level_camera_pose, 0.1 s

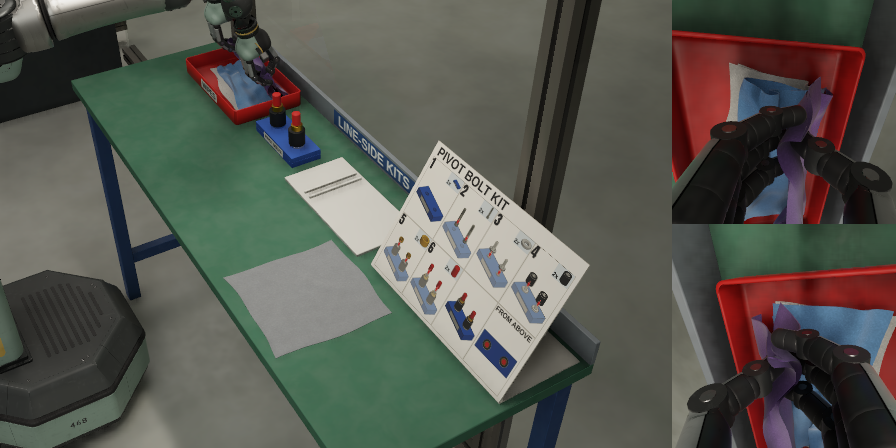R -183 1148 1971, 24 96 15, -83 28 -48, 0, tips 0 -8 143, 23 0 143, 0 8 148, -23 -4 144. L -286 1134 2119, 15 98 9, 84 -18 51, 0, tips 0 14 143, 23 8 143, 0 -3 147, -23 5 143. Base. Camera 1224, 0 64 77, 100 0 0
R454787743524596515417528452000t500500500i500500500m500500500r500500500 L428783780515598509584482551000t500500500i500500500m500500500r500500500 B500500500

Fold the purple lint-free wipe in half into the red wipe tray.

R452788742521597513416525451000t500512494i500500501m500485494r500498499 L427785779515598509584483551000t500491496m500511495
